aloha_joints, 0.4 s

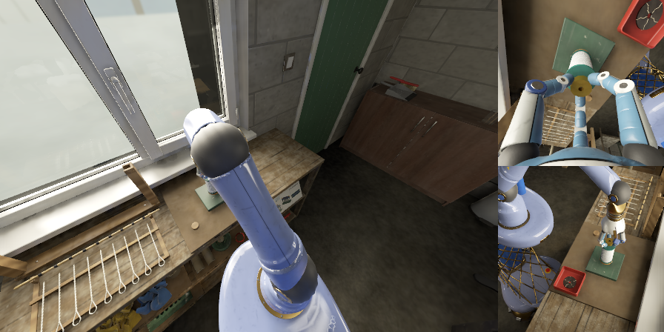R joints -36 30 -28 91 16 62 172, 531 137 181, -1 1 -100, -98 -21 0, 27, tips 0 -21 147, 19 10 147, -20 11 146. Torso joints 519. Base. Camera 16 125 743, 64 -22 -73, -32 -95 0
[-0.625, 0.532, -0.482, 1.592, 0.281, 1.089, 3.002, 0.19, 0.000, -0.021, 0.147, 0.019, 0.010, 0.147, -0.020, 0.011, 0.146, 0.519, 0.000, 0.000, 0.000]

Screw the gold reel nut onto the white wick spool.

[-0.858, 0.629, -0.836, 1.596, 0.510, 1.148, 3.010, 0.09, 0.000, -0.006, 0.141, 0.002, 0.000, 0.138, -0.006, 0.001, 0.139, 0.520, 0.000, 0.000, 0.000]
